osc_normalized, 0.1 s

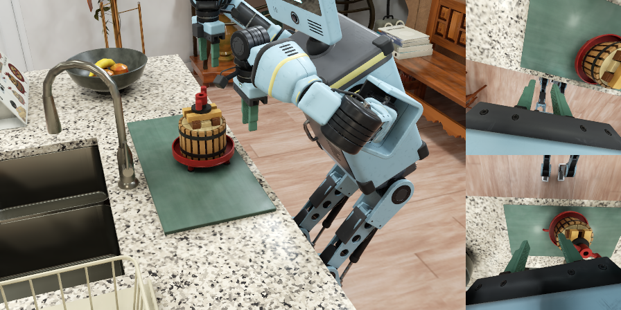R 418 -121 278, 0 -1 -100, -26 97 -1, 58. L 408 210 226, -1 -1 -100, 4 -100 1, 32. Base. Camera 801 1272 814, -27 -81 -52, -95 31 0

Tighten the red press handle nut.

done
